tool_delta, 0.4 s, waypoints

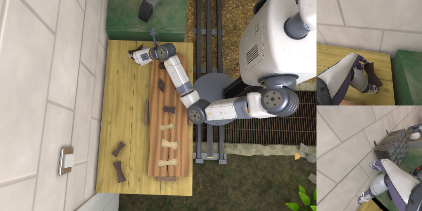R -30 695 627, -83 45 -33, -38 0 93, 96, tips 15 -12 123, 21 106 124, 4 106 125, -13 107 122, -28 104 102. L -108 1056 478, -27 81 53, 89 0 46, 53, tips 15 -1 125, 15 -93 126, 6 -44 64, -9 -41 58, -21 -41 52. Base. Camera 1974, 1 98 17, 100 -1 0

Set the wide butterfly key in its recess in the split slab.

R500500500 L490488473498500503485t502458495i503542495m500499498r499499499l500499498 B500500500
